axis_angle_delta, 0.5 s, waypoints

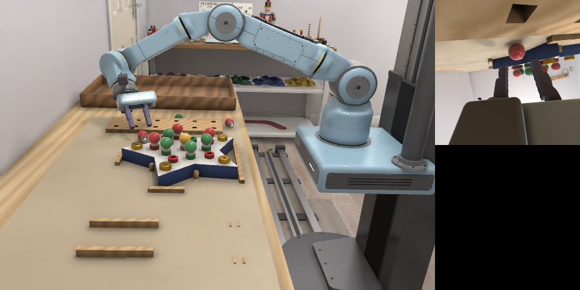R 677 123 820, -32 67 -67, -91 -42 1, 36. Base. Camera 493 1129 1181, -4 -92 -38, -100 3 3

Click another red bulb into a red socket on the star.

position: -0.7 0.8 -2.8; rotation: 0.01 0.00 -1.00 1.9
base: 0.0 0.0 0.0
